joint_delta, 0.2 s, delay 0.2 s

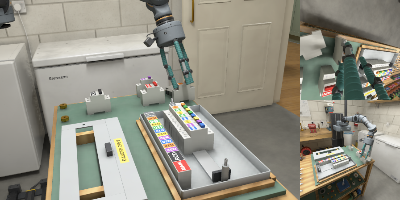R joints -5 -1 74 44 -49 67 -58, 771 -60 90, 17 -41 -90, 84 -41 35, 54. Torso joints 873. Base. Camera 438 -927 428, 22 89 -40, 97 -25 -5

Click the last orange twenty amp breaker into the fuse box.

R501500488508500503496489 B500500500
